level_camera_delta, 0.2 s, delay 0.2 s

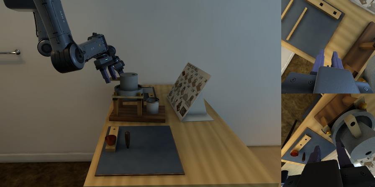R -162 284 1089, 34 94 -5, 53 -15 83, 43. L -118 351 1370, 39 91 16, 36 1 -93, 23. Base. Camera 528, 0 32 95, 100 1 0

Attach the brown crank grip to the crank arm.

R500519451512533503500 L500500500 B500500500
